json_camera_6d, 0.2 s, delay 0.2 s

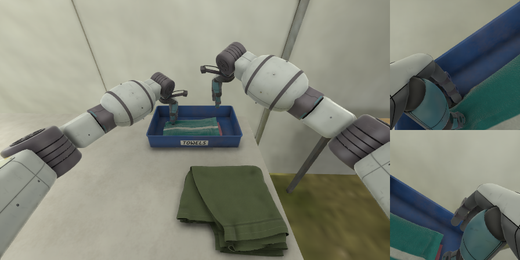R 107 -144 780, 0 80 60, 0 -60 80, 53, tips 21 22 153, 30 95 155, 6 95 155. L -120 -56 883, -1 87 48, 0 48 -87, 20, tips 21 -38 153, 30 -77 155, 6 -79 154. Base. Head 0 39. Camera 556, 0 -78 -63
{"right": {"position": [0.107, -0.144, 0.780], "rotation": [-1.000, 0.000, 0.005, 0.004, -0.602, 0.799], "gripper": 0.053, "thumb": [0.021, 0.022, 0.153], "index": [0.030, 0.095, 0.155], "middle": [0.006, 0.095, 0.155]}, "left": {"position": [-0.120, -0.056, 0.883], "rotation": [1.000, 0.008, 0.003, -0.002, 0.484, -0.875], "gripper": 0.020, "thumb": [0.021, -0.038, 0.153], "index": [0.030, -0.077, 0.155], "middle": [0.006, -0.079, 0.154]}, "base": [0.000, 0.000, 0.000], "head": [0.001, 0.681]}

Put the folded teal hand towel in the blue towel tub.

{"right": {"position": [0.107, -0.143, 0.781], "rotation": [-1.000, 0.000, 0.006, 0.005, -0.601, 0.799], "gripper": 0.053, "thumb": [0.021, 0.022, 0.153], "index": [0.030, 0.094, 0.155], "middle": [0.006, 0.095, 0.155]}, "left": {"position": [-0.121, -0.055, 0.880], "rotation": [1.000, 0.000, -0.002, -0.001, 0.555, -0.832], "gripper": 0.020, "thumb": [0.022, -0.038, 0.153], "index": [0.030, -0.078, 0.154], "middle": [0.006, -0.078, 0.155]}, "base": [0.000, 0.000, 0.000], "head": [0.002, 0.681]}
